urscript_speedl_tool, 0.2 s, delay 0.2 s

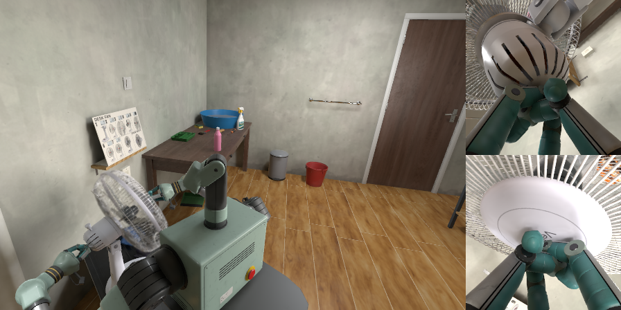R -412 642 1025, -88 27 -39, -17 -95 -26, 34, tips 0 33 96, -18 -5 122, 15 -19 105. L -575 736 821, 29 -3 96, -27 96 11, 37, tips 0 -33 89, -19 9 119, 16 20 100. Base. Camera 1443, 1 35 94, 100 -4 0

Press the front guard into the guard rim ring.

speedl(in_tool([-0.059, 0.000, -0.128, 0.00, 0.00, 0.00]), a=5) # right
rq_move(220) # right
set_thumb([0.000, -0.002, 0.005]) # right
set_index([0.000, 0.000, 0.000]) # right
set_middle([0.000, 0.000, -0.005]) # right
speedl(in_tool([-0.037, 0.048, -0.148, 0.01, 0.00, -0.01]), a=5) # left
rq_move(216) # left
set_thumb([0.000, 0.000, 0.000]) # left
set_index([-0.028, 0.030, -0.004]) # left
set_middle([0.000, 0.000, 0.001]) # left
set_base([0.000, 0.000, 0.00])
